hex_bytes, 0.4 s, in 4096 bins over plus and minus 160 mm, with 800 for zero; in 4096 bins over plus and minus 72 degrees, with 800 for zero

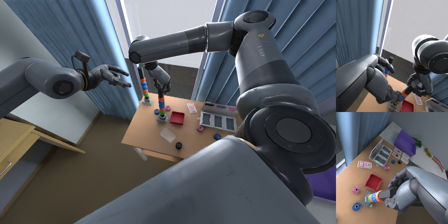R -39 435 450, -19 98 7, 91 21 -36, 24, tips 16 26 123, 25 67 125, 6 66 124, -13 41 64. L -175 311 370, 74 63 25, 39 -10 -91, 33, tips 17 -12 124, 27 -80 125, 6 -44 75, -13 -40 67. Base. Head -27 56. Camera 766, 0 83 56, 100 0 0

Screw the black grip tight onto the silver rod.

7FB8058038068A6AD8E998058277F28008008008007F17F87FF8017CD800800800800800800A64800800800800800800800800800800800800800800800800800
